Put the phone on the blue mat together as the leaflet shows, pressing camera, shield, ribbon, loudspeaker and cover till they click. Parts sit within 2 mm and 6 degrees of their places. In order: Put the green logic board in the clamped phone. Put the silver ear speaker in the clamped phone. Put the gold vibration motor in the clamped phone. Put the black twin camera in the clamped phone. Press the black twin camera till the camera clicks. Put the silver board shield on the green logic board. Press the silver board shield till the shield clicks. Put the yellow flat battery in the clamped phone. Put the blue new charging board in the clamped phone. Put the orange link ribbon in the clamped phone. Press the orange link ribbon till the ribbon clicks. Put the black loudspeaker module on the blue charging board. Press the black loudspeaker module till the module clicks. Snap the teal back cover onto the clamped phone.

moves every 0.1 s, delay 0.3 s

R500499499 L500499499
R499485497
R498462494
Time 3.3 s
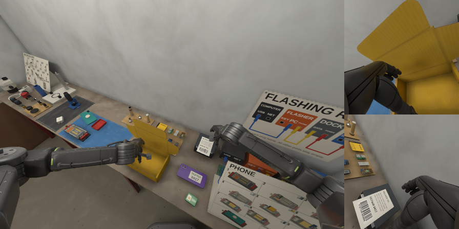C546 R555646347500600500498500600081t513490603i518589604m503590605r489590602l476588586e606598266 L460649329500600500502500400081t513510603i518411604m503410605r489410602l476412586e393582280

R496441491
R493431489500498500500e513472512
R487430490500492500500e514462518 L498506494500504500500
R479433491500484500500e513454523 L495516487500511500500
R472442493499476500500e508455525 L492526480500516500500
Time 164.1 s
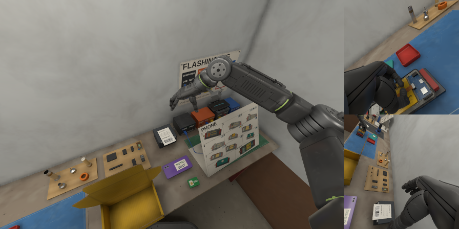C546 R511590345500600500401500515081t513490603i518589604m503590605r489590602l476588586e592565301 L332676212514599500544494411000t515469591i516454592m506463562r492467555l482467550e395591192

L496503496500500505500t501498498i501503498
Lt501495497i501506496m500500497r500500497l501500498
Lt501498499i501504498
Lt500498499l501500498
Lm500500497r500499498l500500498
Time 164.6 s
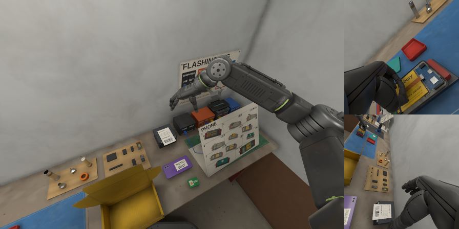C546 R511590345500600500401500515081t513490603i518589604m503590605r489590602l476588586e592565301 L327677210500600500544500410000t515466590i516457592m506463561r492467555l482467550e397594193

hold
Ll500499499
L501500500i500502498
L500501500
L500502500
L501503499t500498499
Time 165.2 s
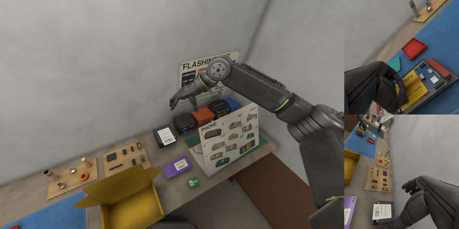C546 R511590345500600500401500515081t513490603i518589604m503590605r489590602l476588586e592565301 L327677210500600500545500410000t515467590i517458592m506463557r492466551l482467546e397594193

L501503499
L501503499
L501503499i501502499
L501503500
L501503499t500499499
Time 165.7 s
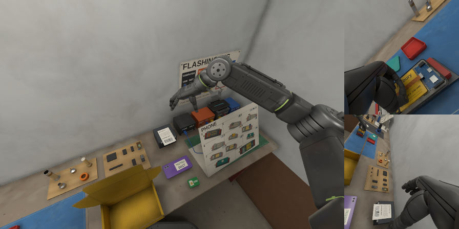C546 R511590345500600500401500515081t513490603i518589604m503590605r489590602l476588586e592565301 L327678210500600500545500410000t514467590i516458591m506463557r492466551l482466546e396594194

L501504499t502490493i502510493
L501505499t504481487i504517486r500500499l500500499
L501506499t505477482i505520481m500499498r500500498l500500498
L501507498i505521482m500500498
L501505498t505477483m500500498r500500498l500499498
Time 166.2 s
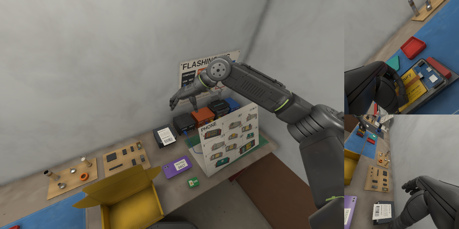C546 R511590345500600500401500515081t513490603i518589604m503590605r489590602l476588586e592565300 L326679210500600500545500410000t514466589i517458590m506463557r492466551l482466546e395595196

L500500499m500500498
Lr499499498
Lt505477482m500499498l500499499
hold
Lr500499499
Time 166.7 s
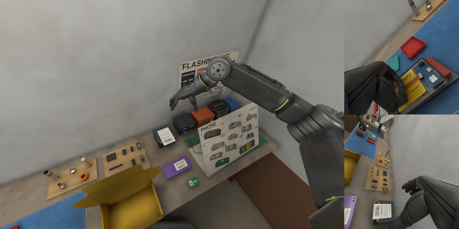C546 R511591345500600500401500515081t513490603i518589604m503590605r489590602l476588586e592565300 L326679210500600500545500410000t514466590i516459591m506463554r492466548l482465544e394595197

hold
L501501498
L501496498
L501491498i505520481
L501490499t504479485i504518484
Lt504480486i504517485m500500501r500500501l500501500
Lt504481486l500501501
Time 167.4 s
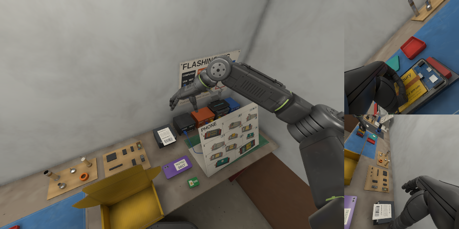C546 R511590345500600500401500515081t513490603i518589604m503590605r489590602l476588586e592565300 L326678210500600500544500410000t514465590i516459591m506462553r491464547l482464543e396595194

Lt504482487i504516486
Lt504481486i504517485m500501501
Lm500500499r500500499l500499499
Lt503484489i503513489m500500498r500499498l500499498
Lt502489492i502510492
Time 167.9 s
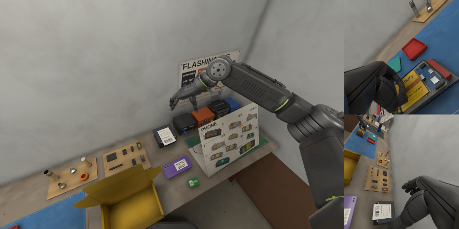C546 R511590345500600500401500515081t513490603i518589604m503590605r489590602l476588586e592565300 L327676210500600500545500410000t514465590i516459591m506463554r492464548l481465543e397594192

Lt502493495i502506495m500500498r500499498
Lt501497498i501502498m500499498r500499498l500499499
L501497499t501500499i501499500m500500499
L501492499t500504499i500495500m500501502r500501501l500501501
L502484501500501500500t500511501i499488501m500502507r500501504l501502503
L505470508500503500500t500514501i498484501m499500508r500503510l502504506
L511460519500505500500m499500506l501502505
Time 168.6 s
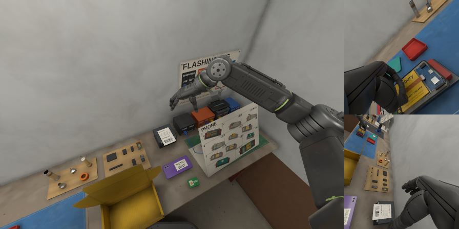C546 R511590345500600500401500515081t513490603i518589604m503590605r489590602l476588586e592565301 L327676210500600500545500410000t514466590i517457591m506462550r492463545l481464541e397593192

L521460536501509500500t500505500i499494500m500500505e507466470
L530467553501513500500i499499500m500500504l500501502
L536475564501515499500m500500503r500500501l500500501
L538480569501516499500t500499500i500501500l500500501
L539481570501517499500l500500501
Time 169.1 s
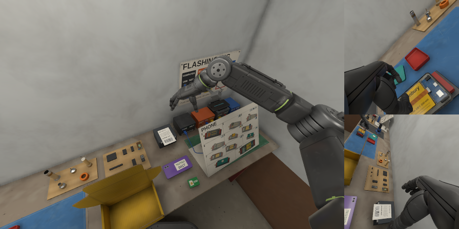C546 R511590345500600500401500515081t513490603i518589604m503590605r489590602l476588586e592565301 L329665216500600499540499408016t514480591i515441592m505463559r492466555l482467547e400585183

L539482570501517499500
L539481570501517499500t500499500i500501500l500500501
L539481570501517500500
L540482569501518500500
L542482568501519500500
